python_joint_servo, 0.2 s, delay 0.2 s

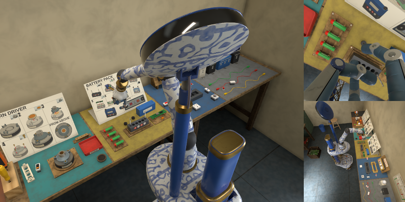R joints 8 25 22 98 -6 44 103, 575 105 203, 23 12 -96, 5 -99 -11, 33, tips 0 29 103, 20 11 146, -20 11 146. Torso joints 531. Base. Camera -481 571 1138, 64 -45 -62, -57 -82 0
arm.servo_j([0.132, 0.430, 0.376, 1.714, -0.112, 0.769, 1.802])
arm.gripper.move(0.033)
arm.move_thumb(0.000, 0.029, 0.103)
arm.move_index(0.020, 0.011, 0.146)
arm.move_middle(-0.020, 0.011, 0.146)
torso.move(0.531)
base.move(0.000, 0.000, 0.000)

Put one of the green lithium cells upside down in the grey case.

arm.servo_j([0.066, 0.609, 0.456, 1.620, -0.117, 0.695, 1.922])
arm.move_thumb(0.000, 0.029, 0.102)
arm.move_index(0.020, 0.012, 0.147)
arm.move_middle(-0.020, 0.012, 0.147)
